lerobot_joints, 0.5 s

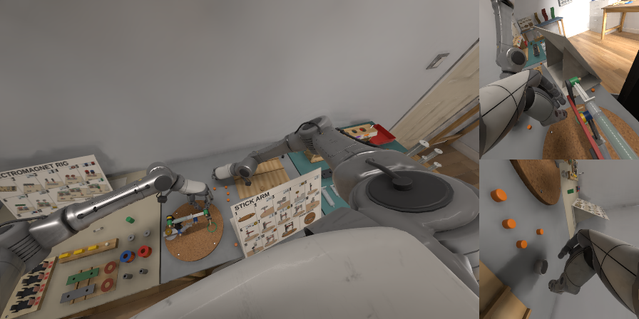R joints 52 42 -100 71 -92 -12 114, 627 -134 55, 67 -2 -74, 6 100 2, 34, tips 13 16 134, 16 85 135, 6 47 80, -11 43 71. L joints 49 37 -73 108 88 -56 -24, 425 6 161, -31 5 -95, 14 99 0, 11, tips 16 -37 134, 24 -64 136, 7 -64 135, -11 -65 131. Torso joints 916. Base. Head -24 52. Camera 125 -31 827, 56 -25 -79, -41 -91 0
{"right_j1.pos": 52.2, "right_j2.pos": 42.4, "right_j3.pos": -100.0, "right_j4.pos": 71.1, "right_j5.pos": -92.1, "right_j6.pos": -12.3, "right_j7.pos": 113.9, "right_grip.pos": 33, "right_thumb_x.pos": 12.9, "right_thumb_y.pos": 15.9, "right_thumb_z.pos": 134.0, "right_index_x.pos": 16.5, "right_index_y.pos": 85.4, "right_index_z.pos": 135.1, "right_middle_x.pos": 6.4, "right_middle_y.pos": 47.0, "right_middle_z.pos": 79.9, "right_ring_x.pos": -11.3, "right_ring_y.pos": 43.3, "right_ring_z.pos": 71.0, "left_j1.pos": 48.6, "left_j2.pos": 37.0, "left_j3.pos": -72.8, "left_j4.pos": 108.3, "left_j5.pos": 87.6, "left_j6.pos": -56.5, "left_j7.pos": -24.2, "left_grip.pos": 10, "left_thumb_x.pos": 16.3, "left_thumb_y.pos": -37.2, "left_thumb_z.pos": 134.3, "left_index_x.pos": 24.4, "left_index_y.pos": -63.9, "left_index_z.pos": 135.7, "left_middle_x.pos": 6.7, "left_middle_y.pos": -64.1, "left_middle_z.pos": 135.3, "left_ring_x.pos": -11.2, "left_ring_y.pos": -64.8, "left_ring_z.pos": 131.4, "t1.pos": 915.6, "forward.pos": 0.0, "left.pos": 0.0, "turn_left.pos": 0.0, "pan.pos": -24.1, "tilt.pos": 52.0}

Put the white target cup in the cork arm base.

{"right_j1.pos": 52.2, "right_j2.pos": 38.0, "right_j3.pos": -103.8, "right_j4.pos": 64.1, "right_j5.pos": -98.0, "right_j6.pos": -15.7, "right_j7.pos": 122.8, "right_grip.pos": 33, "right_thumb_x.pos": 12.9, "right_thumb_y.pos": 15.8, "right_thumb_z.pos": 134.0, "right_index_x.pos": 16.3, "right_index_y.pos": 85.2, "right_index_z.pos": 135.2, "right_middle_x.pos": 6.3, "right_middle_y.pos": 47.0, "right_middle_z.pos": 79.8, "right_ring_x.pos": -11.2, "right_ring_y.pos": 43.4, "right_ring_z.pos": 71.2, "left_j1.pos": 48.6, "left_j2.pos": 37.0, "left_j3.pos": -72.8, "left_j4.pos": 108.3, "left_j5.pos": 87.6, "left_j6.pos": -56.5, "left_j7.pos": -24.1, "left_grip.pos": 10, "left_thumb_x.pos": 16.7, "left_thumb_y.pos": -37.1, "left_thumb_z.pos": 134.3, "left_index_x.pos": 24.4, "left_index_y.pos": -63.9, "left_index_z.pos": 135.8, "left_middle_x.pos": 6.9, "left_middle_y.pos": -64.2, "left_middle_z.pos": 135.0, "left_ring_x.pos": -11.2, "left_ring_y.pos": -65.2, "left_ring_z.pos": 131.4, "t1.pos": 915.7, "forward.pos": 0.0, "left.pos": 0.0, "turn_left.pos": 0.0, "pan.pos": -24.1, "tilt.pos": 52.0}
